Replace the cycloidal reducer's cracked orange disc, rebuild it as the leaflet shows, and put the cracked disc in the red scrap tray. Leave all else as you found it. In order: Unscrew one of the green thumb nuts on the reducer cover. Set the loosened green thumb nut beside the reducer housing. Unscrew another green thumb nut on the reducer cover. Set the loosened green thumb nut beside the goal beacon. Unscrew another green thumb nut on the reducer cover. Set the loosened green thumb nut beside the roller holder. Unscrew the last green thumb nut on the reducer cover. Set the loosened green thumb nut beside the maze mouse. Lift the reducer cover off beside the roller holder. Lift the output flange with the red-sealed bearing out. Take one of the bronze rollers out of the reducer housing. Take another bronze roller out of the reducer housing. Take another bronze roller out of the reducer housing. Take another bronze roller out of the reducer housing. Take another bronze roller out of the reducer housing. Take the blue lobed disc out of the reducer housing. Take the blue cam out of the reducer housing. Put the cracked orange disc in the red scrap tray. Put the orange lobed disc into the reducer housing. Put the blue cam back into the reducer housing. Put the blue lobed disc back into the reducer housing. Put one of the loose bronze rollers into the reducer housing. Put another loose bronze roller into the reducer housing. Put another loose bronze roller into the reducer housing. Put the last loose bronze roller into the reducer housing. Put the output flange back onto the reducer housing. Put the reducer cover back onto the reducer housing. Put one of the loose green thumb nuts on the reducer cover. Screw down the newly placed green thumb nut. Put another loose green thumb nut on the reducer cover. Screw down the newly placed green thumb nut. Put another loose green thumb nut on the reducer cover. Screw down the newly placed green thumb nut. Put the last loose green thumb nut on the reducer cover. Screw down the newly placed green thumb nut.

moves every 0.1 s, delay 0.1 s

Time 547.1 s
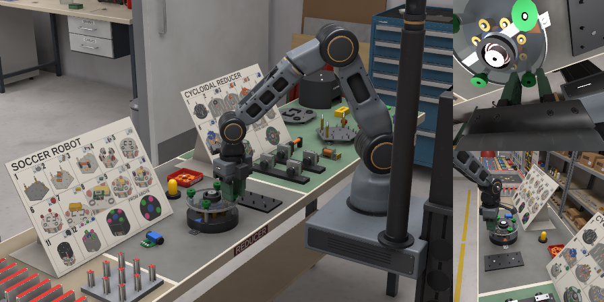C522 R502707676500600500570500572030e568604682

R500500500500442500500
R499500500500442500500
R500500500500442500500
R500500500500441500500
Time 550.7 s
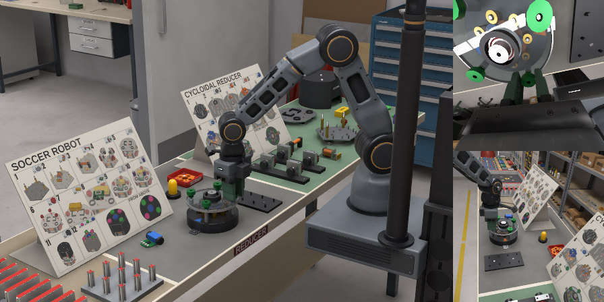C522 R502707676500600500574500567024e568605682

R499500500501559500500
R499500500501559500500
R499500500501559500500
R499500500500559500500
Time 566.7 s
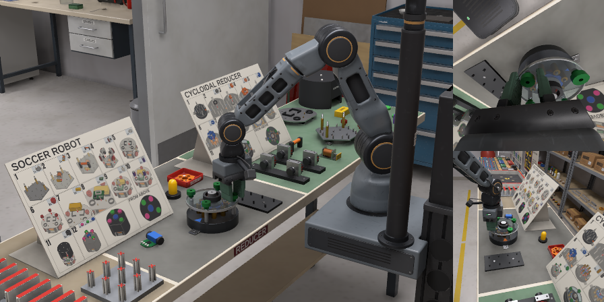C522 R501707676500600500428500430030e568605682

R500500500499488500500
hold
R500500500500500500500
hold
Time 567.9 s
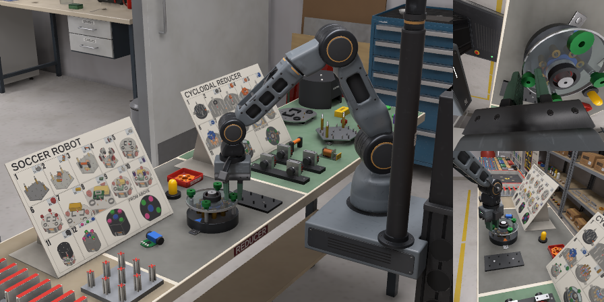C522 R502708676500600500401500517023e568605682

R499500499500559500500
R499500500500560500500
R499500500501559500500
R499500500501558500500
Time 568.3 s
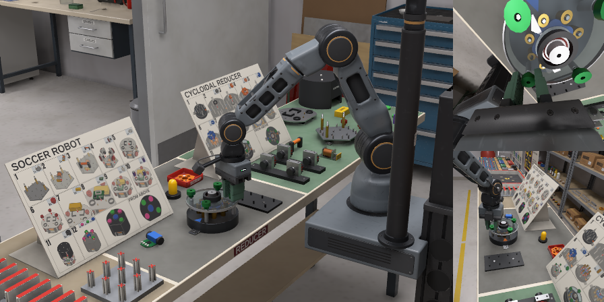C522 R502708676500600500452500588023e568605682

R499500500500559500500
R499500500500559500500
R499500500501559500500
R499500500501559500500
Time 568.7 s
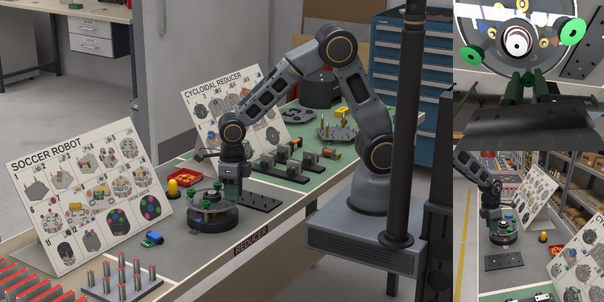C522 R502708676500600500538500593023e568605682

R499500500500558501500
R499500500500560501500
R499500500501560500500
R499500500501560500500
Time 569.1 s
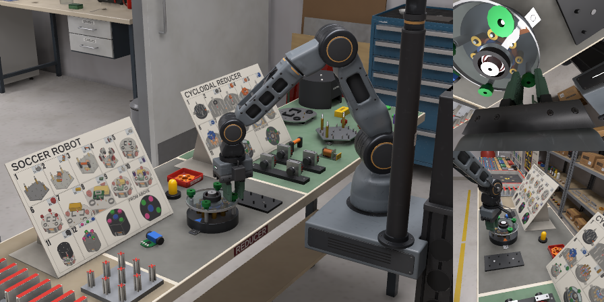C522 R502708676500600500596500530024e568605682

R499500499500560500500
R499500499500560501500
R499500500501560500500
R500500500501561500500
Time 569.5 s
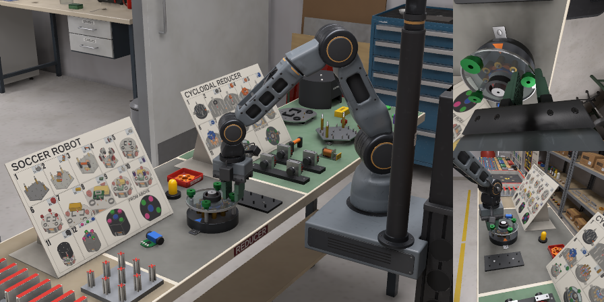C522 R501708676500600500583500444025e568605682

R500500500500556500500
R500499501500534500500
R500498500500513500500
R500498500
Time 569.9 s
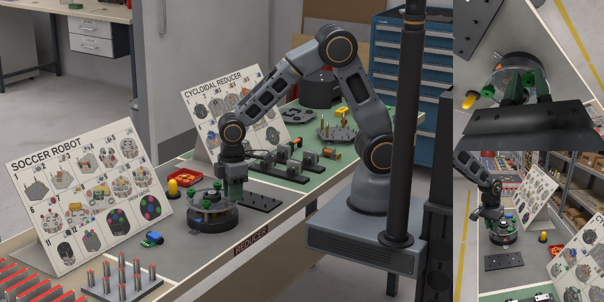C522 R501708676500600500533500406023e568605682

hold
hold
R500498500500500500510
hold
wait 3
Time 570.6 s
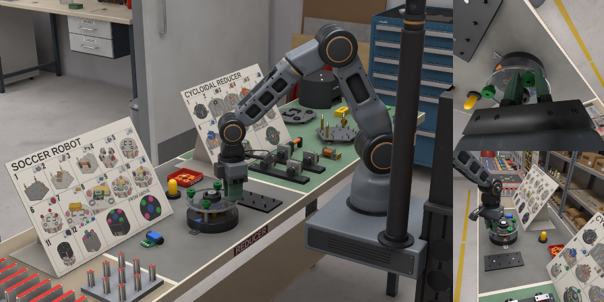C522 R501707676500600500532500405028e568605682

hold
R500496500
R500486500
R503474501500496500540
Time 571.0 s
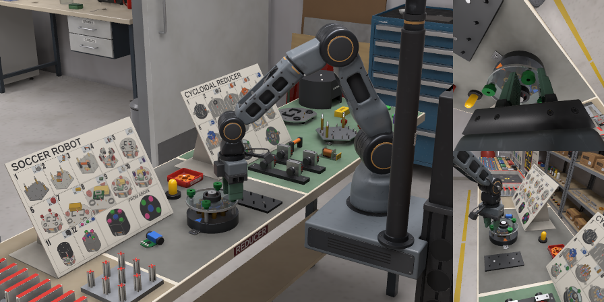C522 R501705676500600500532500405033e568604682

R509465501500488500540
R518462502500474500540
R528464502500458500540
R534472503500448500540
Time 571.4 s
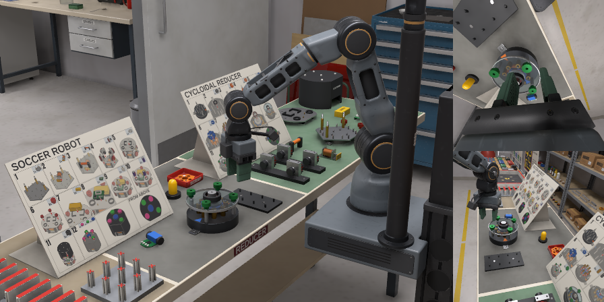C522 R507690676499600500558500418045e579601683

R536482503500444499540
R534491503500447499536
R530497503500453499500
R522500503500466499500
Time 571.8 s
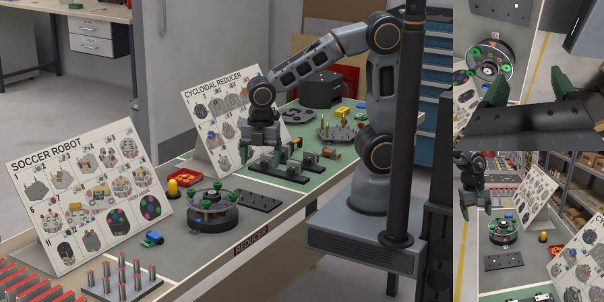C522 R522683678499600500599501485081e597598684

R509500501500485499500
R501500500
hold
R500500500500500500500
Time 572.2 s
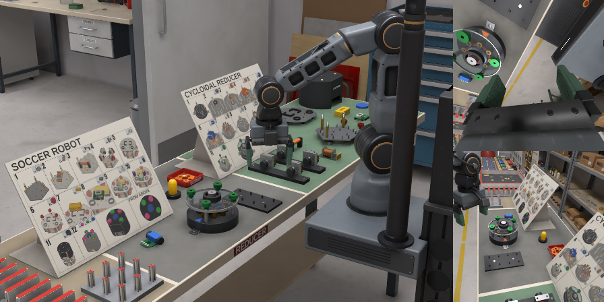C522 R526683678500600500600500506094e603598685

R500500500
hold
hold
hold
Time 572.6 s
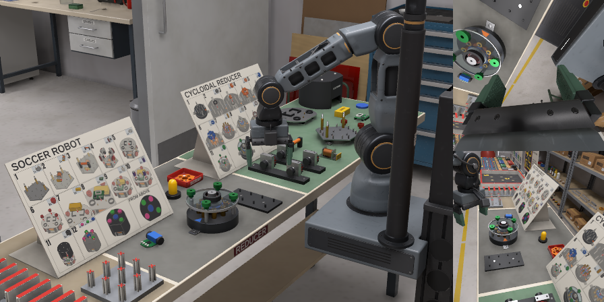C522 R526683678500600500600500507094e603598685

hold
hold
hold
hold
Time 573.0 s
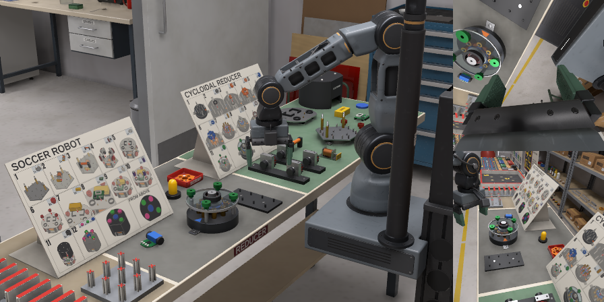C522 R526683678500600500600500506094e603598685

done
